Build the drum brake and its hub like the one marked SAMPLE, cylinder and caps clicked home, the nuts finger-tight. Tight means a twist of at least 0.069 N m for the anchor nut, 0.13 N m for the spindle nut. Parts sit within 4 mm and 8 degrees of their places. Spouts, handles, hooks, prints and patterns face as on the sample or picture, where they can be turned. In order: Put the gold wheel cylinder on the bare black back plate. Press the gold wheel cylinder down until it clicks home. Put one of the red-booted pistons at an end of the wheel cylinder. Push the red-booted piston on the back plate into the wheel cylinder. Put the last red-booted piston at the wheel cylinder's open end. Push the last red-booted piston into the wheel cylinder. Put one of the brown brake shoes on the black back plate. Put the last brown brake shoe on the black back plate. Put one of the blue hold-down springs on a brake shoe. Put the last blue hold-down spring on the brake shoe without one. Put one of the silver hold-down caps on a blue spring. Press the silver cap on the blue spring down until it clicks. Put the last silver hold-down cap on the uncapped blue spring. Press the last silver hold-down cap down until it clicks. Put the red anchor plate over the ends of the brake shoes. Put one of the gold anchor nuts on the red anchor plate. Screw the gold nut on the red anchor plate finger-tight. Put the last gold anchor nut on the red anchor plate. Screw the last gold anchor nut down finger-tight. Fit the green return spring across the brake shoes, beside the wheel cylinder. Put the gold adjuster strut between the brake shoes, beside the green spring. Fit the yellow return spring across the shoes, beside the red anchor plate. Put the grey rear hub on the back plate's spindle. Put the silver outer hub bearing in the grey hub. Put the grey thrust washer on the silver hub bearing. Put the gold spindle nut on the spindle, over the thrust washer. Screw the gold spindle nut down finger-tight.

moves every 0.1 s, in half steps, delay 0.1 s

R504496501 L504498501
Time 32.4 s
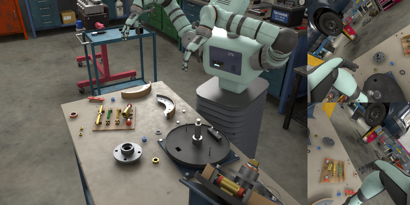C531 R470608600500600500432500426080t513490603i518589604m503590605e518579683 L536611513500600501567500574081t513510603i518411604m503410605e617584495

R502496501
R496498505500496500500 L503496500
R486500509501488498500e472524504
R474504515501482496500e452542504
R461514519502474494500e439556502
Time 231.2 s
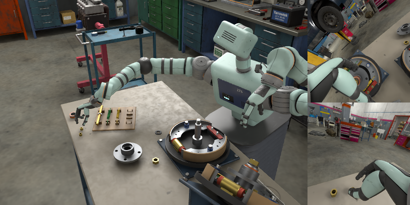C531 R406692530477585453410500543014t513520604i513558605m505537562e485648599 L576626436500600500578500563081t513510603i518411604m503410605e657619431

R503522502
R503520502
R502514501
R502508501
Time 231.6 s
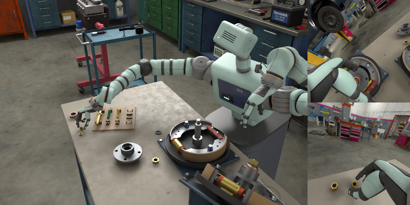C531 R406697530477585453410499543014t513520604i513558605m505537562e485651599 L576627436500600500578500563081t513510603i518411604m503410605e657619431

hold
Ri499501500
Rt499499500
Rt499502500i500498500
Rt499505500i500495500
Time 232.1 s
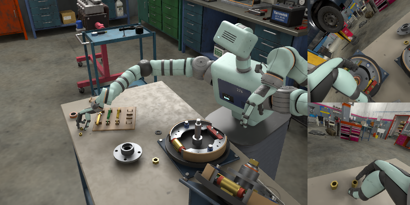C531 R406699530477585453410500543014t514520604i513559605m505537562e485651599 L576626436500600500577500563081t513510603i518411604m503410605e657619431

hold
Rt499505500i500495500
Rt499504500i500495500
Rt499505500i500495500
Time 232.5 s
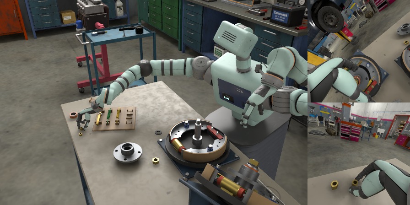C531 R406699530477585453410500543007t514525605i513553605m505537562e485651599 L576627436500600500577500563081t513510603i518411604m503410605e657619431

Rt499505500i501495500
Rt499502500
R502498501t499505498i501495498
Rt499509497i501491497m500500497
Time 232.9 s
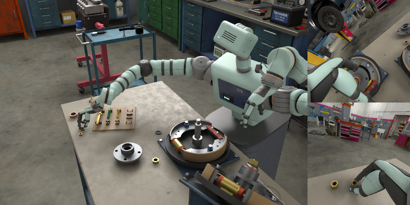C531 R406698530477585453410500543004t514527605i513550606m505537562e485651599 L576627436500600500578500563081t513510603i518411604m503410605e657619431

Rt500512496i502489496
Rt500510497i501491497
Rt500509497i501492497m500500497
Rt499505498i500496498
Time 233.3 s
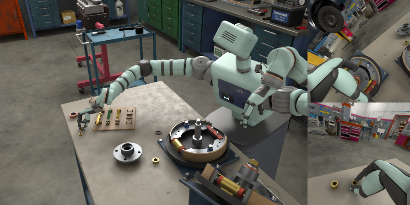C531 R406699530477585453410500543002t514528605i513549605m506537559e485651599 L576627436500600500578500563081t513510603i518411604m503410605e657619431

Rm500500497
Ri501496499
Rt500504499
hold
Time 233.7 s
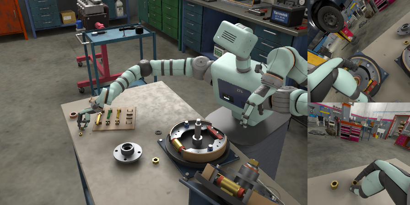C531 R406699530477585453410500543003t514528604i513550605m506537556e485651599 L576627436500600500578500563081t513510603i518411604m503410605e657619431

hold
hold
R502494501
R502480501e499488494
R502462501
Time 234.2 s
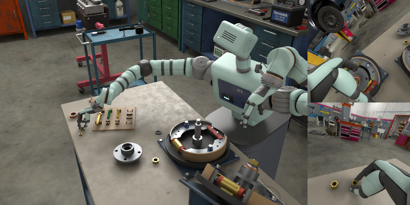C531 R406698530477585453410499543003t514527604i514550605m506537556e485651599 L576627436500600500577500563081t513510603i518411604m503410605e657619431

R503442502
R504430501
R503440500
R502458501
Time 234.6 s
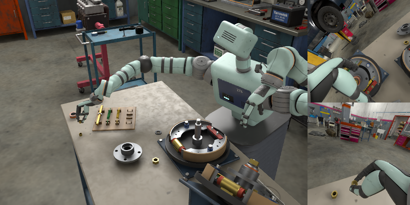C531 R406686530477585453410499543003t514527604i514550605m506537556e485646600 L576626436500600500577500563081t513510603i518411604m503410605e657619431

R502476501
hold
hold
hold
B497501496
